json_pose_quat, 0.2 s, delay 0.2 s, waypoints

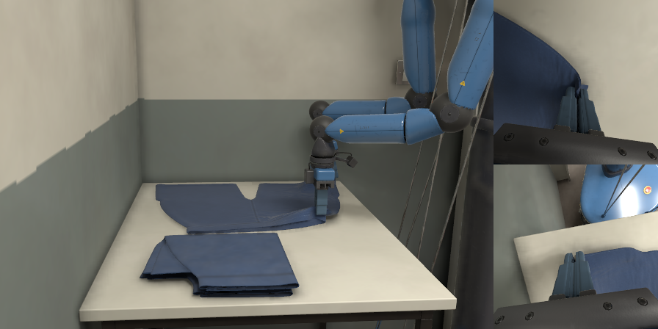R 235 -353 52, -24 3 -97, 13 99 0, 4. L 397 -33 38, 0 0 -100, 13 99 0, 7. Base. Camera 865 1216 466, -20 -95 -22, -98 20 1
{"right": {"position": [0.235, -0.353, 0.052], "rotation": [0.121, -0.065, -0.990, -0.009], "gripper": 0.004}, "left": {"position": [0.397, -0.033, 0.038], "rotation": [0.001, -0.064, -0.998, -0.002], "gripper": 0.007}, "base": [0.000, 0.000, 0.000]}

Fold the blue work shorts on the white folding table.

{"right": {"position": [0.260, -0.357, 0.101], "rotation": [0.115, -0.064, -0.991, -0.008], "gripper": 0.002}, "left": {"position": [0.409, -0.035, 0.071], "rotation": [0.000, -0.064, -0.998, -0.003], "gripper": 0.005}}
